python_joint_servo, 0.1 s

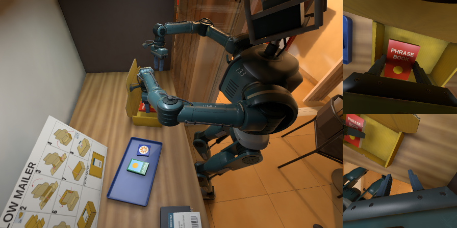R joints 92 52 -88 91 101 -86 -7, 500 -245 186, -1 21 -98, 71 -68 -16, 44. L joints 88 9 -99 72 91 -81 69, 506 0 92, -1 1 -100, 10 -100 -1, 69. Torso joints 411. Base. Camera 324 624 743, 5 -67 -74, -99 -15 6
right.servo_j([1.604, 0.909, -1.542, 1.583, 1.769, -1.501, -0.121])
right.gripper.move(0.044)
left.servo_j([1.531, 0.150, -1.730, 1.259, 1.591, -1.411, 1.209])
left.gripper.move(0.069)
torso.move(0.411)
base.move(0.000, 0.000, 0.000)

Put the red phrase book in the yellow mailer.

right.servo_j([1.610, 0.908, -1.540, 1.583, 1.773, -1.509, -0.119])
left.servo_j([1.461, 0.120, -1.777, 1.202, 1.550, -1.333, 1.192])
left.gripper.move(0.064)
torso.move(0.407)
